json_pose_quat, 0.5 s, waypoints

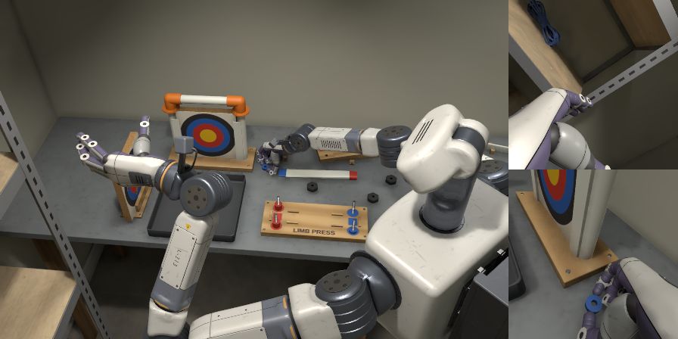R 781 -159 816, 5 39 -92, 99 -13 0, 14, tips 18 24 106, 18 64 108, 6 44 74, -10 40 66, -21 39 59. L 497 404 1480, 96 -26 9, -26 -97 0, 96, tips 15 12 123, 21 -106 124, 4 -106 125, -13 -107 122, -28 -104 102. Base. Camera -259 651 2091, 58 -43 -70, -63 -78 -4
{"right": {"position": [0.781, -0.159, 0.816], "rotation": [0.132, -0.737, -0.646, -0.149], "gripper": 0.014, "thumb": [0.018, 0.024, 0.106], "index": [0.018, 0.064, 0.108], "middle": [0.006, 0.044, 0.074], "ring": [-0.010, 0.040, 0.066], "little": [-0.021, 0.039, 0.059]}, "left": {"position": [0.497, 0.404, 1.480], "rotation": [0.097, 0.670, -0.086, 0.731], "gripper": 0.096, "thumb": [0.015, 0.012, 0.123], "index": [0.021, -0.106, 0.124], "middle": [0.004, -0.106, 0.125], "ring": [-0.013, -0.107, 0.122], "little": [-0.028, -0.104, 0.102]}, "base": [0.000, 0.000, 0.000]}

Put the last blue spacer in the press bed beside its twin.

{"right": {"position": [0.770, -0.160, 0.825], "rotation": [0.128, -0.748, -0.634, -0.149], "gripper": 0.008, "thumb": [0.018, 0.030, 0.105], "index": [0.019, 0.058, 0.106], "middle": [0.006, 0.044, 0.072], "ring": [-0.010, 0.040, 0.064], "little": [-0.021, 0.039, 0.057]}, "left": {"position": [0.498, 0.404, 1.480]}}
